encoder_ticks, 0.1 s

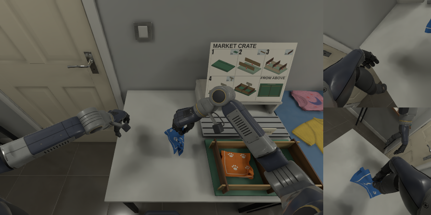R joints 40 44 -65 90 73 -86 -56, 446 -84 165, 1 1 -100, -1 100 1, 0, tips 12 39 124, 18 48 125, 5 48 124, -12 47 122, -28 49 109. L joints 60 65 -106 102 37 -51 44, 494 180 125, 0 0 -100, -97 26 0, 62, tips 15 -8 124, 21 -86 126, 3 -86 125, -12 -85 121, -28 -88 109. Torso joints 671. Base. Head 0 50. Camera 111 0 728, 64 0 -77, 0 -100 0
2506,2549,1312,3071,2874,1064,1411,0,12,39,124,18,48,125,5,48,124,-12,47,122,-28,49,109,2729,2793,839,3213,2469,1463,2549,62,15,-8,124,21,-86,126,3,-86,125,-12,-85,121,-28,-88,109,671,0,0,2048,2049,2615

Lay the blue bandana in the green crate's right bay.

2623,2535,1291,3163,2897,992,1409,0,18,61,115,19,36,120,5,44,122,-12,47,122,-28,49,109,2728,2793,838,3212,2468,1463,2549,63,15,-8,124,21,-85,125,3,-86,125,-12,-86,121,-27,-87,109,671,0,0,2048,2048,2614
